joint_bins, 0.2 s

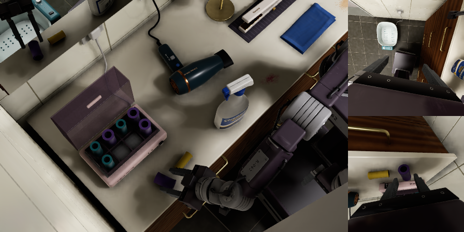R joints -12 70 55 -56 55 -73, 646 -249 51, 34 -62 -70, 88 48 0, 51. L joints -24 15 99 0 65 24, 383 46 214, 0 0 -100, 0 -100 0, 110. Torso joints 666. Camera 803 -13 1232, -22 -31 -92, -82 58 0

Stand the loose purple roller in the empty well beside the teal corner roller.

128 136 126 123 125 134 109 128 128 128 128 128 128 255 128
